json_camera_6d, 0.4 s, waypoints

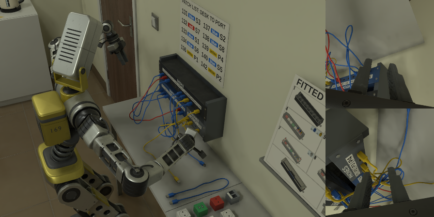R 117 134 1647, 14 -2 99, -43 90 8, 28. L -209 -259 2014, 40 82 40, 33 -54 77, 28. Base. Camera 1245, 0 -82 -57
{"right": {"position": [0.117, 0.134, 1.647], "rotation": [0.894, 0.433, -0.115, -0.426, 0.901, 0.082], "gripper": 0.028}, "left": {"position": [-0.209, -0.259, 2.014], "rotation": [-0.853, 0.175, 0.491, 0.332, -0.542, 0.771], "gripper": 0.028}, "base": [0.000, 0.000, 0.000]}

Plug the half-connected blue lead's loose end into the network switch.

{"right": {"position": [0.148, 0.194, 1.675], "rotation": [0.778, 0.606, -0.166, -0.627, 0.736, -0.253], "gripper": 0.028}, "left": {"position": [-0.209, -0.259, 2.014], "rotation": [-0.853, 0.175, 0.491, 0.333, -0.542, 0.772], "gripper": 0.028}, "base": [0.000, 0.000, 0.000]}
